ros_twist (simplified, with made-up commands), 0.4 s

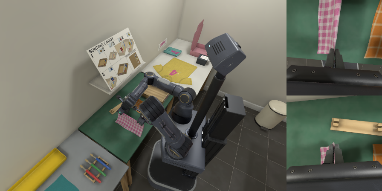R 547 -28 85, 49 -13 -86, -26 -97 0, 2. L 346 25 84, 20 -5 -98, -26 -97 -1, 2. Base. Camera 167 640 1065, 19 -67 -72, -96 -29 2

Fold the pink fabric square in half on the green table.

right_twist: {linear: {x: -0.021, y: -0.075, z: -0.089}, angular: {x: 0.00, y: 0.00, z: 0.00}}
right_gripper: {position: 0.026}
left_twist: {linear: {x: -0.022, y: -0.074, z: -0.088}, angular: {x: -0.01, y: -0.01, z: 0.00}}
left_gripper: {position: 0.025}
cmd_vel: {linear: {x: 0.000, y: 0.000}, angular: {z: 0.000}}
